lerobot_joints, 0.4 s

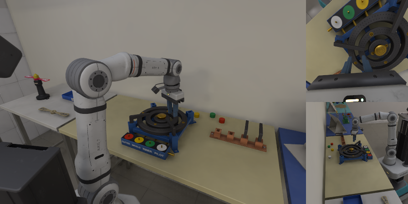R joints 33 2 102 0 73 14, 420 -234 148, 4 -3 -100, 73 69 1, 30. Torso joints 234. Base. Camera -313 -282 560, 88 17 -43, 17 -98 -4
{"j1.pos": 33.1, "j2.pos": 1.7, "j3.pos": 102.1, "j4.pos": 0.1, "j5.pos": 73.3, "j6.pos": 13.7, "grip.pos": 27, "t1.pos": 233.6, "forward.pos": 0.0, "left.pos": 0.0, "turn_left.pos": 0.0}

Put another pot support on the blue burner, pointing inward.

{"j1.pos": 45.0, "j2.pos": 12.3, "j3.pos": 90.0, "j4.pos": 0.9, "j5.pos": 74.0, "j6.pos": -8.2, "grip.pos": 27, "t1.pos": 233.6, "forward.pos": 0.0, "left.pos": 0.0, "turn_left.pos": 0.0}
